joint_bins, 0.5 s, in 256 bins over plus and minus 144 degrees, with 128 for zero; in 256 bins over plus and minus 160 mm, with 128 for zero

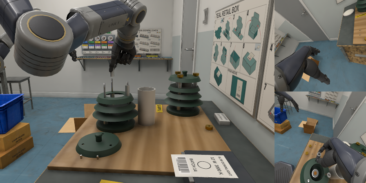R joints 60 45 -69 90 78 -78 -16, 466 -160 219, -27 31 -91, 76 65 0, 4, tips 15 32 124, 16 57 125, 7 45 63, -10 43 56, -22 42 51. L joints 17 9 1 119 11 -92 -14, 435 273 219, 0 0 -100, -100 0 0, 96, tips 15 12 123, 21 -106 124, 4 -106 125, -13 -107 122, -28 -104 102. Torso joints 688. Base. Camera 67 -813 321, 60 76 -25, 79 -62 0

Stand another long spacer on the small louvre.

128 127 128 128 127 129 127 0 128 128 128 128 128 128 128 128 128 128 128 128 128 128 128 128 128 128 128 128 128 128 255 128 128 128 128 128 128 128 128 128 128 128 128 128 128 128 128 128 128 128
